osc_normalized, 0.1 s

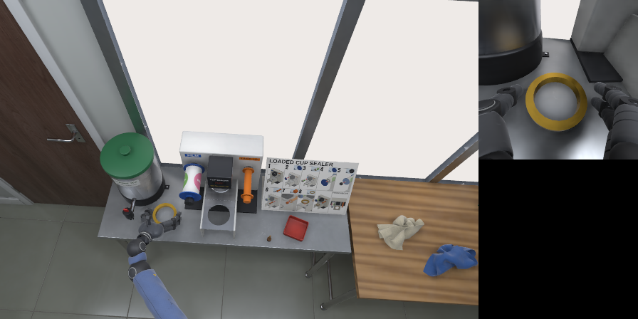R 846 -228 19, 79 -20 -57, -17 -98 10, 130, tips 0 -77 176, 15 75 178, -15 75 178. Base. Camera 289 -586 1550, 50 1 -86, 5 -100 3

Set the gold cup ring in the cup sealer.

[0.000, 0.000, 0.000, 0.000, 0.000, 0.000, -0.71, 0.000, 0.000, 0.000, 0.000, 0.000, 0.000, 0.000, 0.000, 0.000, 0.000, 0.000, 0.000]
